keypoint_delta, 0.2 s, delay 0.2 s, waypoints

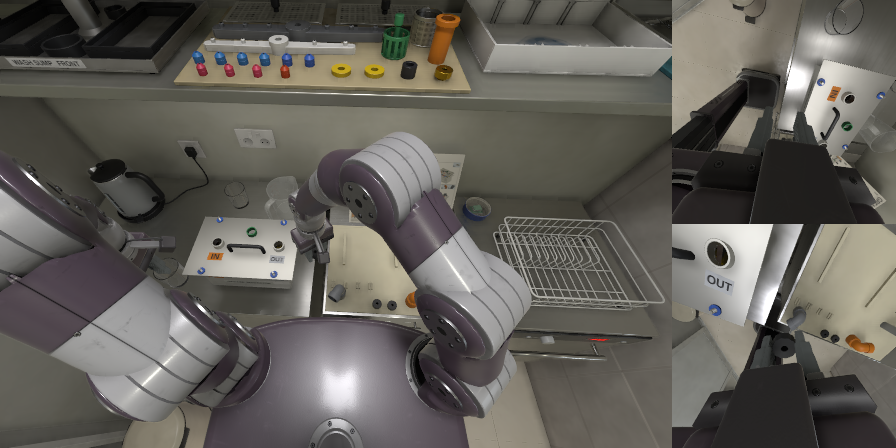R -57 647 336, 1 100 0, 85 0 52, 31. L -389 545 219, 0 100 1, 2 -1 100, 32. Base. Camera 902, 0 83 56, 100 0 0

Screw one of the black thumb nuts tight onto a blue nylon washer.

R391490470530500510466500490 L500500501501500499501500499 B500499500
